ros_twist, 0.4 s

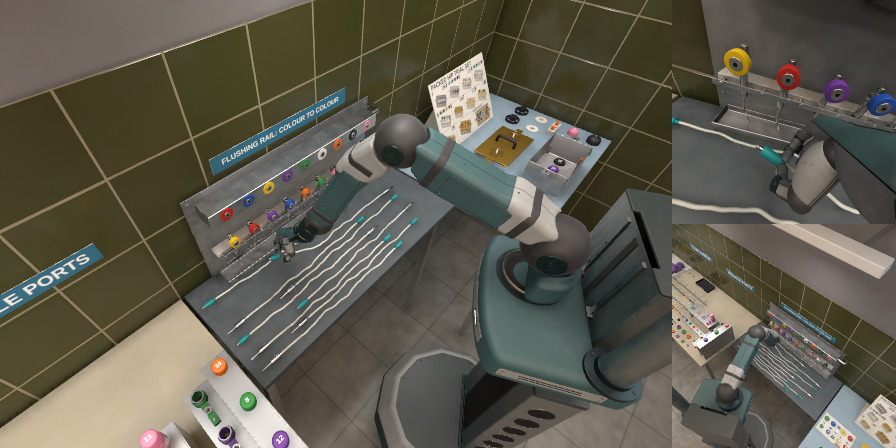R 674 -72 67, 15 38 -91, 73 -66 -15, 0, tips 18 37 106, 19 54 108, 7 44 63. Base. Camera 335 516 983, 18 -63 -75, -96 -28 1

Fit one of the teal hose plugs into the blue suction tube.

twist: {linear: {x: -0.047, y: -0.072, z: 0.061}, angular: {x: 0.33, y: 0.18, z: -0.59}}
gripper: {position: 0.000}
thumb: {thumb_x: 0.000, thumb_y: 0.000, thumb_z: 0.000}
index: {index_x: 0.000, index_y: 0.000, index_z: 0.000}
middle: {middle_x: 0.000, middle_y: 0.000, middle_z: 0.000}
cmd_vel: {linear: {x: 0.000, y: 0.000}, angular: {z: 0.000}}
